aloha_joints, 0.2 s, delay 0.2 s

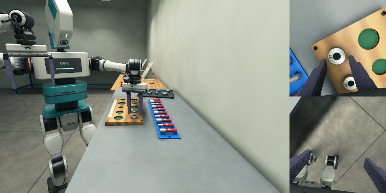R joints 120 37 -91 98 116 -103 64, 420 -161 225, 0 0 -100, 0 -100 0, 128. L joints 84 35 -72 69 -100 101 -18, 574 264 51, 0 0 -100, -77 -64 0, 52. Torso joints 334. Base. Camera 1215 -134 367, -78 56 -29, 58 81 2
[1.459, 0.616, -1.261, 1.211, -1.749, 1.765, -0.309, 0.41, 2.088, 0.646, -1.582, 1.706, 2.028, -1.805, 1.111, 1.00, 0.334, 0.000, 0.000, 0.000]

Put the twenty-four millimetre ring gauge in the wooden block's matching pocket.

[1.413, 0.908, -1.216, 1.523, -1.685, 1.795, -0.287, 0.50, 2.088, 0.647, -1.582, 1.706, 2.028, -1.805, 1.112, 1.00, 0.334, 0.000, 0.000, 0.000]
